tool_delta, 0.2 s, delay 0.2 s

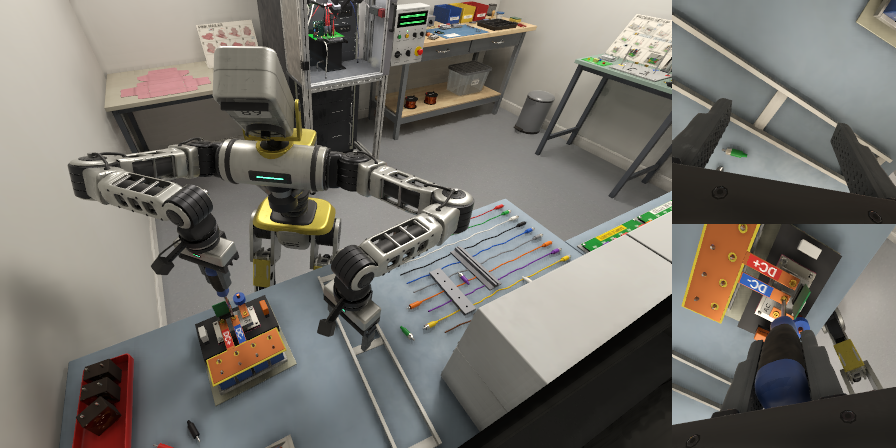R -253 571 422, 0 100 0, -93 0 36, 29. L 31 639 344, 0 100 0, -69 0 73, 86. Base. Camera 807, 0 69 72, 100 0 0

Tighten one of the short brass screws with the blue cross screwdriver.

R501501505500500437471 L500500500
